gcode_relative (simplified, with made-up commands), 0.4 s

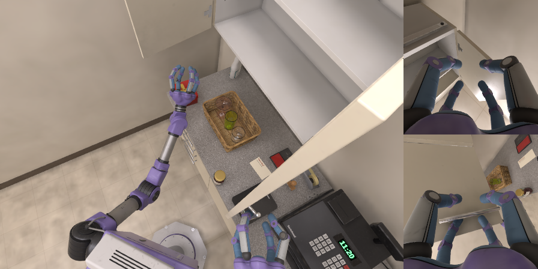R 298 -289 630, 93 17 -31, -35 66 -67, 64, tips 0 -42 179, 42 0 179, 0 42 179, -44 1 179. L 897 196 448, 82 14 56, 34 67 -66, 63, tips 0 42 179, 42 0 179, 0 -41 179, -41 0 179. Camera 199 -141 1331, 40 14 -91, 35 -94 1

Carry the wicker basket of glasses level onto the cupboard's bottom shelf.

T1 G91 G1 X-28.2 Y-3.9 Z30.1 A0.2 B-7.0 C-0.6 S63.2
T1 M100 (ring) 1.1 -0.2 0.1
T2 G91 G1 X8.8 Y-30.2 Z-46.8 A-12.6 B5.2 C-17.4 S63.5
